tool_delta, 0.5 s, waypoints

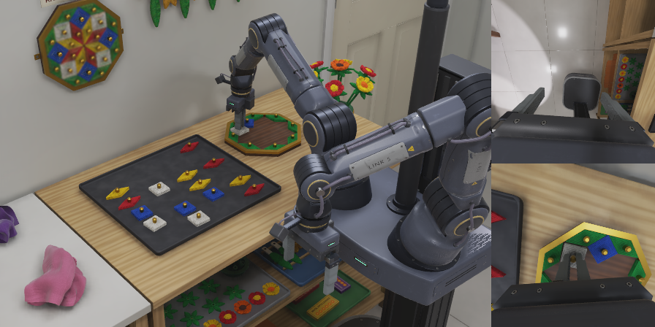R -17 1146 1978, -4 100 2, 50 0 87, 11. L 126 909 993, 0 100 0, -59 0 81, 110. Base. Camera 1189, 0 55 83, 100 0 0

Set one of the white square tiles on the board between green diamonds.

R502498508500500500520 L500500500500500500500
